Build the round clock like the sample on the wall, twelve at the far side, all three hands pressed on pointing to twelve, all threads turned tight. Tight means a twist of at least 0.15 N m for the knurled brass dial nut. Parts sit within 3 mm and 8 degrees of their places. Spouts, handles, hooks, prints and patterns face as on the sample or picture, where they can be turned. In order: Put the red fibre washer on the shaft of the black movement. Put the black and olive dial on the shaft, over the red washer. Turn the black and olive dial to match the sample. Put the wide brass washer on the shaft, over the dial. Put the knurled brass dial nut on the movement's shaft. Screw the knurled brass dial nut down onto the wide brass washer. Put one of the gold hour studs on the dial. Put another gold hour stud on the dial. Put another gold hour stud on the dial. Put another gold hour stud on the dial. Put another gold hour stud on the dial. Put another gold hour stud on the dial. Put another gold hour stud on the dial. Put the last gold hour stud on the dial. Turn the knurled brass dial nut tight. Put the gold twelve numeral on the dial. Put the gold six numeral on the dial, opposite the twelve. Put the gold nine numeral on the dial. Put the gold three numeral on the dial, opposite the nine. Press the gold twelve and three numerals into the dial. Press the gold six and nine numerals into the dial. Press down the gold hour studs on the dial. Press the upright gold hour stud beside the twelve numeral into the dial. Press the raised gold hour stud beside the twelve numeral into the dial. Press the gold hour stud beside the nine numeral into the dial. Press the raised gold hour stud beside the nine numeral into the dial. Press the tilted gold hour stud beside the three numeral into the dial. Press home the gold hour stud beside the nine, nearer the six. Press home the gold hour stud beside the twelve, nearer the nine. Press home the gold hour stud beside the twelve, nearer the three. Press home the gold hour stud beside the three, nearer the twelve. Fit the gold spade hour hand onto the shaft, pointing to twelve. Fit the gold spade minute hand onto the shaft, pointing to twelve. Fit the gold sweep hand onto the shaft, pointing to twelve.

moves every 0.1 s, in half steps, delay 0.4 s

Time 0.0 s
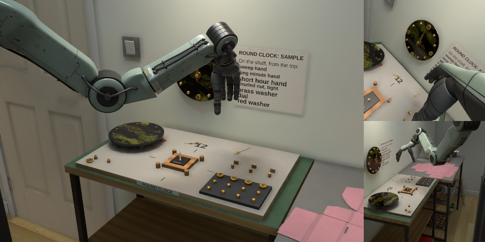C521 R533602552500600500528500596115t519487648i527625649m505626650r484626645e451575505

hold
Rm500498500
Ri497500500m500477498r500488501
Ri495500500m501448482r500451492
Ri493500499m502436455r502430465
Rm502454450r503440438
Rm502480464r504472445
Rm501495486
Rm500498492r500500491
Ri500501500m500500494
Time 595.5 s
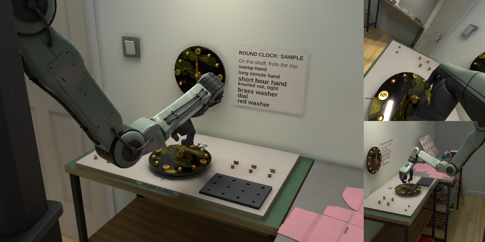C521 R500636556498600503440497580012t523534628i523578630m508552589r486548579e464599475

R520470537501496498500i498506508
R511480520501496498500t497496505i499504505
R504490509t498499502
R501498503
Rt501500500
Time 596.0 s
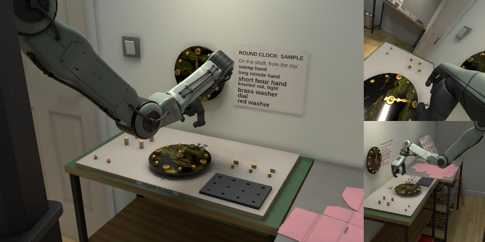C521 R508625571499600500435500576036t519518637i520594638m508552589r486548579e475586489

Rt502500500
hold
hold
hold
hold
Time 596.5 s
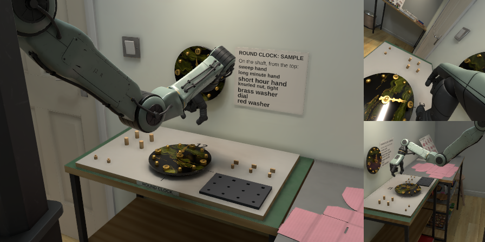C521 R509624572500600500434500575038t519517638i520596640m508552589r486548579e475584490

hold
hold
hold
hold
hold
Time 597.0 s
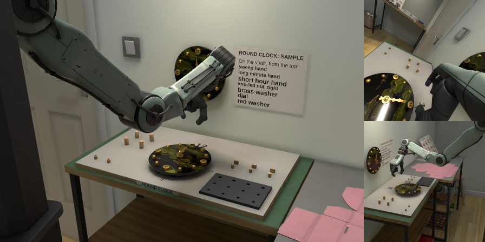C521 R509624572500600500434500576038t519517639i520596640m508552589r486548579e475584490

hold
hold
hold
hold
hold
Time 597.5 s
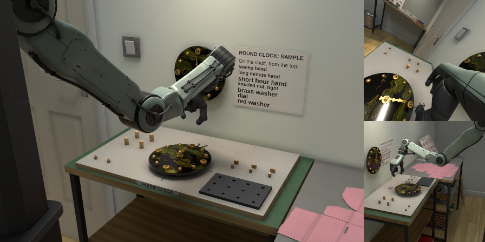C521 R509624572500600500434500576038t519517639i520596640m508552589r486548579e475584490

done
